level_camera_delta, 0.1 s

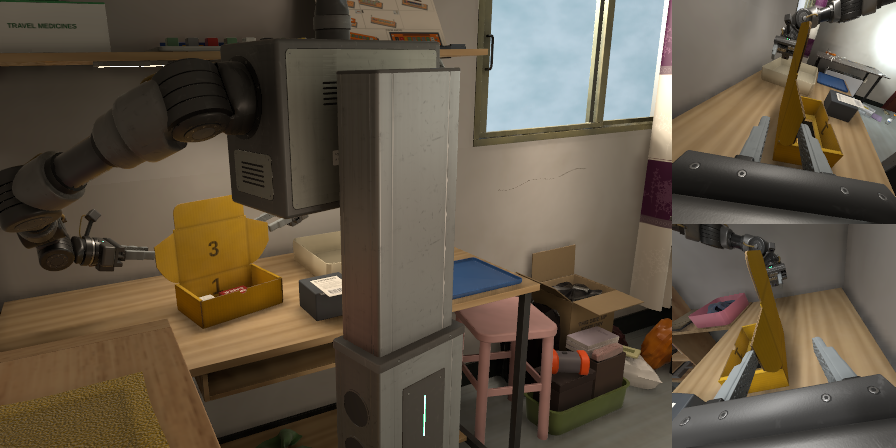R -219 419 1522, -75 26 -61, -63 1 78, 74. L -485 422 1285, 76 26 60, 62 -1 -78, 38. Base. Camera 593, -1 27 96, 100 3 0

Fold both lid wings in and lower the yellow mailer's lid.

R502500479500500500499 L519500493500500500499 B500500500
